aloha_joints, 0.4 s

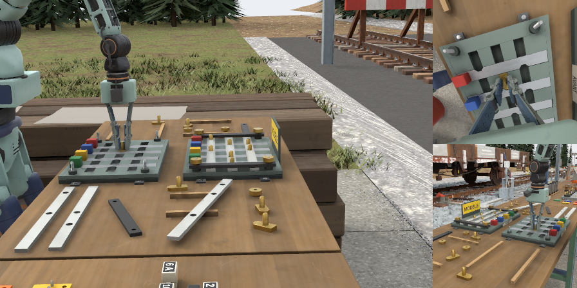R joints 20 38 -1 121 2 21 -113, 413 -149 45, 1 0 -100, 100 0 1, 15. Torso joints 438. Base. Camera 676 -1828 439, 1 97 -24, 100 -1 -2
[0.349, 0.658, -0.024, 2.104, 0.035, 0.372, -1.968, 0.11, 0.438, 0.000, 0.000, 0.000]

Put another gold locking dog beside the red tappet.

[0.353, 0.638, -0.021, 2.107, 0.034, 0.389, -1.969, 0.17, 0.438, 0.000, 0.000, 0.000]
